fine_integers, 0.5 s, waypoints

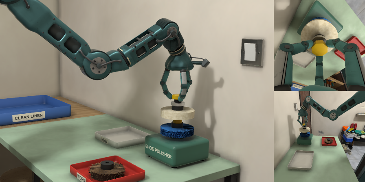R 622 145 231, 0 0 -100, -80 -59 0, 35, tips 0 -26 151, 23 13 152, -22 13 151. Base. Camera 305 -1165 479, 13 98 -17, 99 -13 1
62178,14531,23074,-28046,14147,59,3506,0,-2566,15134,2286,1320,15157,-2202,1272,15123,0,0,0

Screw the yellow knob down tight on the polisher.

62165,14537,23134,-28194,13980,-15,4171,0,-2966,15170,2466,1466,15184,-2566,1466,15162,1,0,-5
